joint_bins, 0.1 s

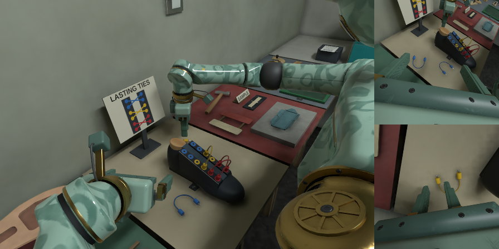R joints 88 17 -73 70 -148 119 154, 605 -106 49, -1 0 -100, -58 81 1, 32. L joints 74 93 -63 135 -75 40 -41, 435 230 190, 43 -73 -54, -86 -51 0, 110. Torso joints 230. Base. Camera 127 432 549, 55 -63 -55, -77 -64 -3

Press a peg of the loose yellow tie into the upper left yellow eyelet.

127 128 128 129 128 127 128 74 128 128 128 128 128 128 128 255 128 128 128 128
